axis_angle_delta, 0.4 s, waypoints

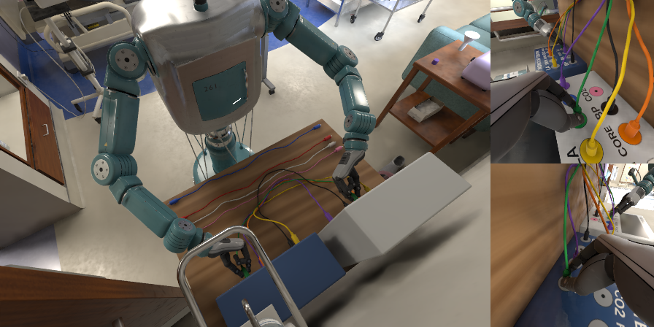R 660 -228 849, 81 0 -58, 0 100 0, 1, tips 15 36 124, 18 59 126, 7 45 63. L 660 169 919, 82 0 -57, 0 100 0, 1, tips 15 -36 124, 17 -59 126, 7 -45 63. Base. Camera 728 -239 1582, -45 24 -86, 51 86 -3

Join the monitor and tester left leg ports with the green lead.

right position: 1.1 -0.2 0.1; rotation: 0.53 -0.51 -0.67 0.9; gripper: 0.1; thumb: 0.7 4.0 -2.3; index: 0.7 -4.1 -2.6; middle: 0.0 0.0 0.0
left position: 0.9 0.3 0.1; rotation: -0.17 -0.70 0.70 0.1; gripper: 0.0; thumb: 0.5 -4.0 -2.3; index: 0.7 4.0 -2.5; middle: 0.0 0.0 -0.1
base: 0.0 0.0 0.0
